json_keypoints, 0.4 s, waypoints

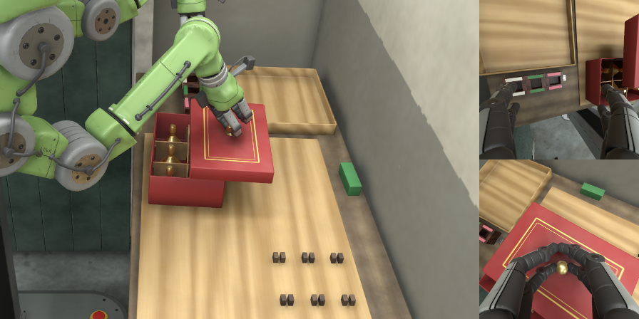R 449 82 960, 39 26 -88, 51 -86 -3, 0, tips 19 -8 146, 18 5 146, -18 19 147, -18 -11 147. L 378 397 958, 14 -28 -95, -12 -96 27, 126, tips 18 74 147, 18 -74 147, -18 -74 147, -18 74 147. Base. Camera 262 -1077 1762, 14 78 -61, 99 -9 11
{"right": {"points": [401.9, 50.3, 1066.0, 444.2, 90.5, 960.7, 454.3, 73.3, 960.1], "thumb": [18.6, -7.8, 146.4], "index": [18.4, 4.6, 146.5], "middle": [-18.4, 19.5, 146.6], "ring": [-18.4, -10.8, 146.9]}, "left": {"points": [360.8, 430.8, 1071.9, 369.3, 326.8, 977.8, 386.8, 466.4, 938.5], "thumb": [18.4, 74.0, 146.6], "index": [18.4, -74.1, 146.5], "middle": [-18.4, -74.1, 146.5], "ring": [-18.4, 74.1, 146.5]}, "base": [0.0, 0.0, 0.000]}

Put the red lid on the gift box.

{"right": {"points": [332.4, 85.0, 1053.9, 372.9, 125.6, 948.1, 382.9, 108.3, 947.1], "thumb": [18.6, -4.3, 144.8], "index": [18.4, -0.6, 144.0], "middle": [-18.4, 13.6, 144.9], "ring": [-18.4, -5.1, 144.9]}, "left": {"points": [360.8, 430.7, 1071.8, 369.3, 326.8, 977.7, 386.9, 466.4, 938.5]}, "base": [0.1, 0.0, 0.000]}
